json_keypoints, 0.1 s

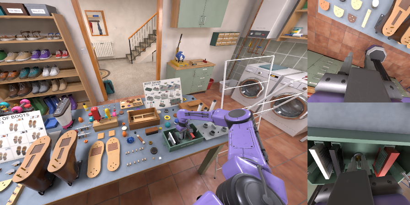R 456 -496 33, -17 -1 -99, 4 -100 0, 16. L 514 530 368, 0 0 -100, 0 -100 0, 38. Base. Camera 125 -43 744, 69 -41 -59, -50 -86 0
{"right": {"points": [476.6, -495.0, 151.3, 455.5, -478.2, 33.1, 457.0, -513.9, 33.1]}, "left": {"points": [513.8, 530.7, 488.3, 513.7, 501.3, 368.4, 513.8, 559.0, 368.2]}, "base": [0.0, 0.0, 0.000]}

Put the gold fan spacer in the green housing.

{"right": {"points": [477.7, -495.6, 152.1, 455.4, -470.8, 34.0, 457.5, -521.5, 33.9]}, "left": {"points": [514.4, 530.1, 488.3, 514.3, 500.8, 368.4, 514.3, 558.5, 368.2]}}
